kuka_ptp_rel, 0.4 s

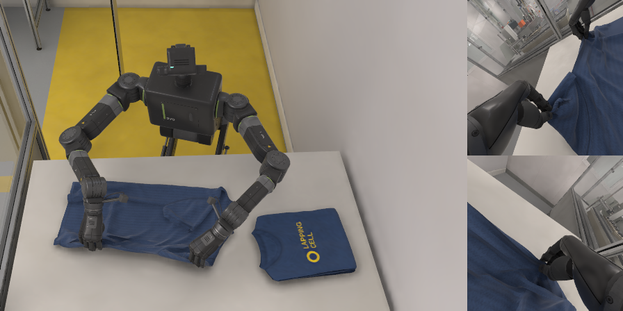R joints 90 24 -65 70 53 -72 32, 708 -132 878, 3 1 -100, 99 16 3, 0, tips 15 42 125, 21 55 126, 2 51 125, -13 47 121, -28 49 109. L joints 99 40 -76 64 100 -57 -23, 699 217 917, 13 -12 -98, -72 67 -18, 0, tips 14 -36 125, 21 -49 125, 6 -49 126, -12 -47 122, -27 -49 109. Torso joints 171. Base. Camera 1531 393 2465, -65 -7 -76, -19 98 8

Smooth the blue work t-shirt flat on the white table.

R: PTP_REL {A1 0.43, A2 1.09, A3 0.42, A4 2.20, A5 0.38, A6 -1.49, A7 0.64}
L: PTP_REL {A1 0.67, A2 0.09, A3 0.07, A4 0.72, A5 0.00, A6 -1.21, A7 -0.11}
